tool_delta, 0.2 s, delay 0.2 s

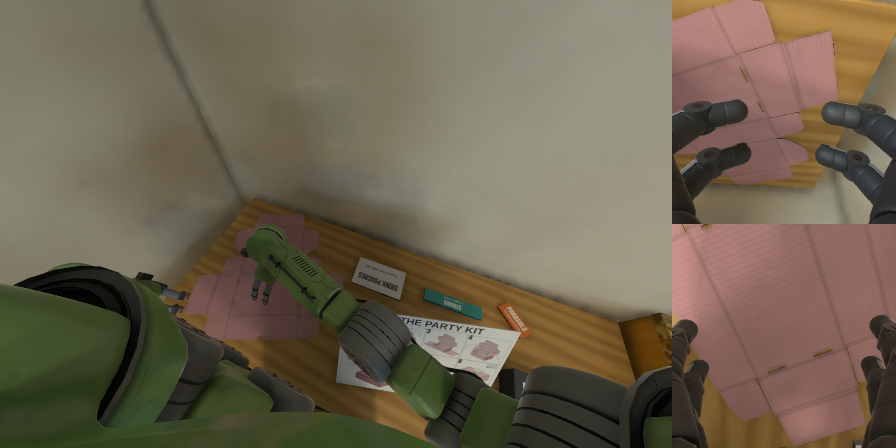R -210 697 294, -20 98 7, 34 0 94, 126, tips 18 -74 147, 18 74 147, -18 74 147, -18 -74 147. L -467 642 213, 8 97 25, -95 0 31, 50, tips 18 33 132, 18 -33 132, -18 -33 132, -18 33 132. Base. Camera 841, 0 80 59, 100 0 0

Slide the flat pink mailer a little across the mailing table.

R484505567500497501500t500500500i500500500m500500500r500500500 L500500500500500500501t500500500i500499500m500499500r500501500
